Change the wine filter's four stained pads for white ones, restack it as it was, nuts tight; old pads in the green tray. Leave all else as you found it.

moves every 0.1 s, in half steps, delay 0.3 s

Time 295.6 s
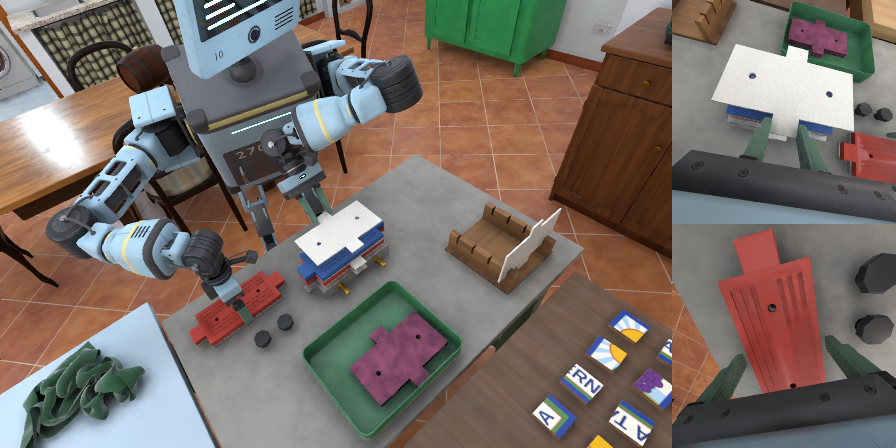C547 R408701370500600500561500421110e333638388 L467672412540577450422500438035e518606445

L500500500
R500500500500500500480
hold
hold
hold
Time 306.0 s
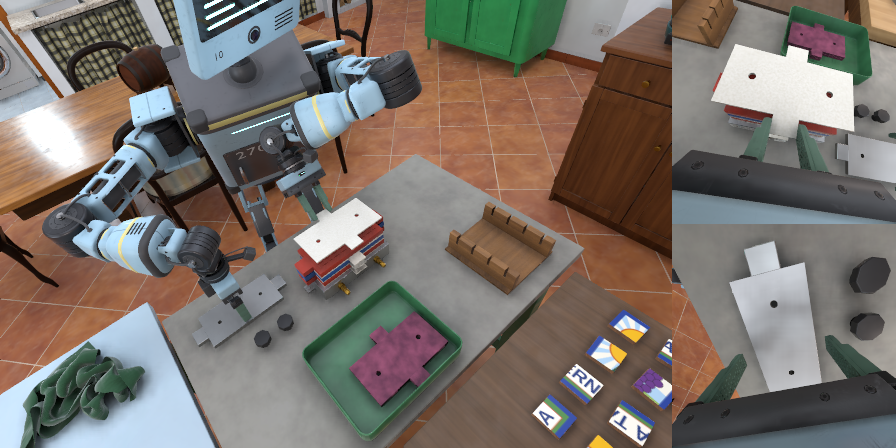C547 R408696370500600500561500421110e333636388 L467670413540576449421500438035e518603445

R500502500 L501500498
R500508500 L501502498502500501500
R500516500e503500499 L501506498
R502528501e506504499 L501508498
R502536501 L501508498
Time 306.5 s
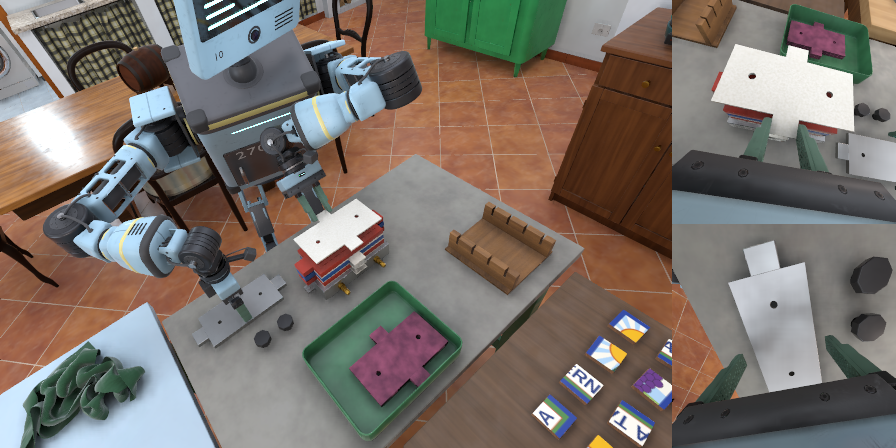C547 R408697370500600500561500421110e333636388 L467670412540577450421500438035e518603445

R502534501 L500510500
R500522500 L500510500
R500510500 L500508500
hold
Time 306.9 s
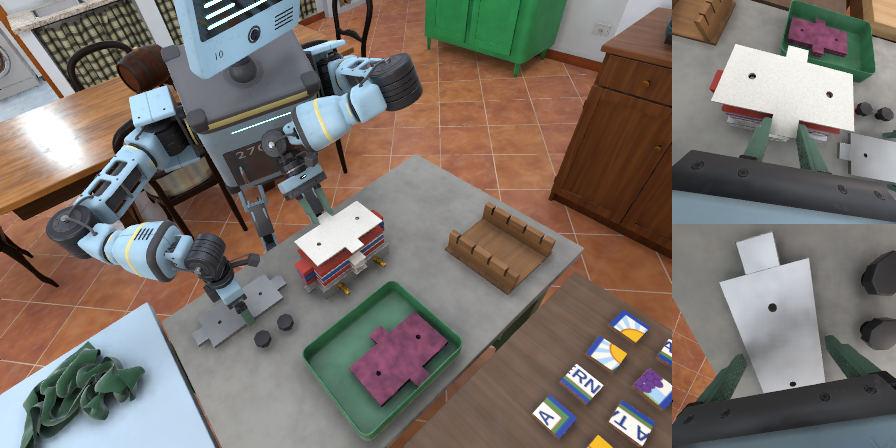C547 R408704370500600500561500421110e334638388 L467672412540577450421500438035e518604445

hold
R500500500500500500480
hold
hold
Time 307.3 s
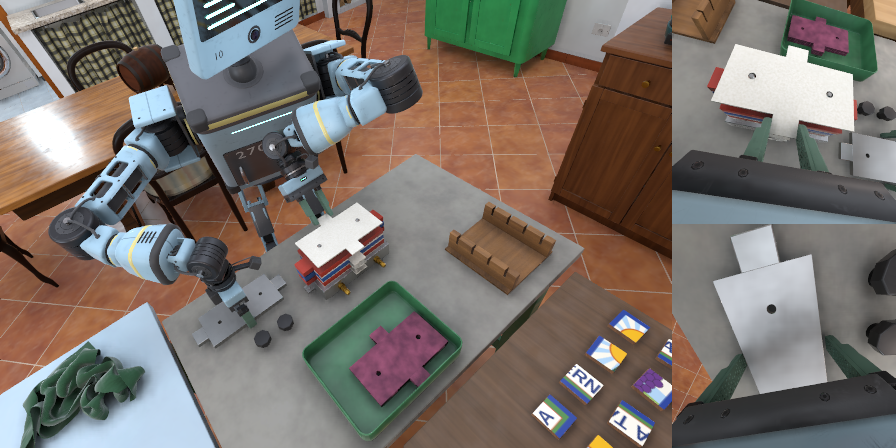C547 R408705370500600500561500421110e334638388 L467673412540577450421500438035e518605445

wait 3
L500508500
L499516502
L499522502
L500522500
